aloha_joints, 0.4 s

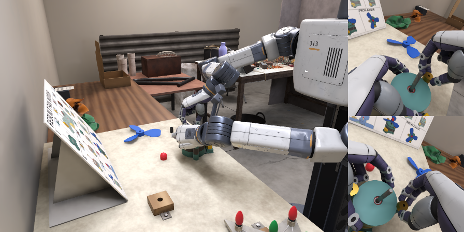R joints 64 35 -72 112 30 -106 93, 557 -160 82, 5 -3 -100, 85 -52 6, 12, tips 11 33 124, 24 60 125, 5 59 125, -10 43 55, -22 42 51. L joints 59 15 -67 66 106 -48 5, 579 -109 63, -49 -61 -61, -78 63 0, 78, tips 15 2 124, 24 -90 126, 6 -90 125, -10 -43 56, -22 -42 50. Torso joints 665. Base. Camera 942 578 462, -36 -85 -38, -92 40 -2
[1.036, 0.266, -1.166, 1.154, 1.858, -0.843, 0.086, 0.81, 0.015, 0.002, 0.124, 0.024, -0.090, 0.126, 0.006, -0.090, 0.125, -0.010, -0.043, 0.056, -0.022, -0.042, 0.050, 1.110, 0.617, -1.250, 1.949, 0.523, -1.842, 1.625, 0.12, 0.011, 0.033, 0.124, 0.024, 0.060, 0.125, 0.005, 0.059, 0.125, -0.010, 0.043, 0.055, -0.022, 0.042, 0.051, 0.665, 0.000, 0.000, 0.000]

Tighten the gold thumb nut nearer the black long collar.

[1.036, 0.267, -1.168, 1.158, 1.855, -0.840, 0.092, 0.65, 0.015, -0.021, 0.125, 0.023, -0.080, 0.127, 0.006, -0.079, 0.124, -0.010, -0.043, 0.056, -0.021, -0.042, 0.050, 1.110, 0.616, -1.249, 1.946, 0.522, -1.843, 1.626, 0.08, 0.011, 0.032, 0.124, 0.024, 0.061, 0.125, 0.006, 0.060, 0.125, -0.010, 0.044, 0.055, -0.021, 0.041, 0.051, 0.665, 0.000, 0.000, 0.000]
